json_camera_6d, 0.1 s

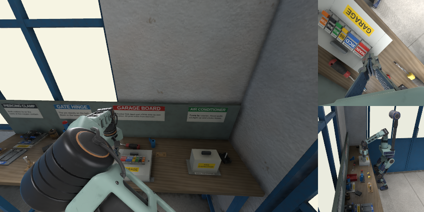R -241 292 648, 0 89 46, -58 38 -72, 0. Base. Camera 1505, 0 -89 -46
{"arm": {"position": [-0.241, 0.292, 0.648], "rotation": [0.816, 0.265, -0.513, -0.578, 0.378, -0.723], "gripper": 0.000}, "base": [0.000, 0.000, 0.000]}

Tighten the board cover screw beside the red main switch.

{"arm": {"position": [-0.244, 0.294, 0.649], "rotation": [0.672, 0.346, -0.655, -0.741, 0.307, -0.598], "gripper": 0.000}, "base": [0.000, 0.000, 0.000]}
